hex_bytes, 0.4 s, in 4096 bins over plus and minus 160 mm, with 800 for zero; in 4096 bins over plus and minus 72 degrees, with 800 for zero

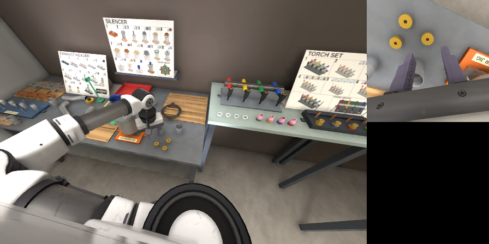R -148 513 366, 0 100 -1, -91 0 -41, 40. Base. Head 11 49. Camera 611, 0 75 66, 100 0 0

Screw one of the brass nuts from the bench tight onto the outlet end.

8097F69AC8028017F6A32800800800800800
